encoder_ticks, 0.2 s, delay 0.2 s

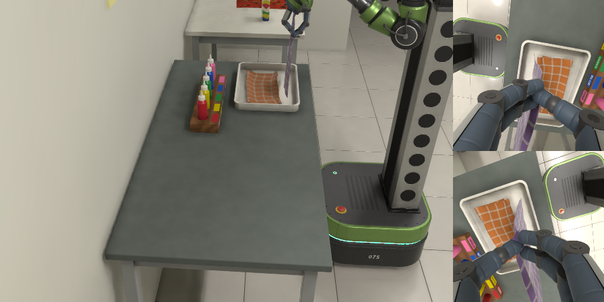R joints -31 -9 135 -26 -94 -146, 386 -96 302, 0 0 -100, -98 21 0, 0, tips 0 -16 142, 12 -3 140, -12 -4 144. L joints -20 -11 136 -15 -88 -160, 403 128 301, 0 0 -100, 100 7 0, 0, tips 0 13 141, 12 9 142, -12 5 144. Torso joints 752. Base. Camera 532 1906 1022, 6 -82 -57, -100 -7 0
1692,1940,3583,1749,984,388,0,0,-16,142,12,-3,140,-12,-4,144,1816,1926,3593,1874,1047,224,0,0,13,141,12,9,142,-12,5,144,752,0,0,2048

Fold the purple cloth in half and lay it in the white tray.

1697,1938,3585,1751,986,386,0,0,2,134,12,-8,138,-12,-18,135,1812,1928,3592,1870,1045,227,0,0,-2,134,12,19,136,-12,19,136,752,0,-1,2047
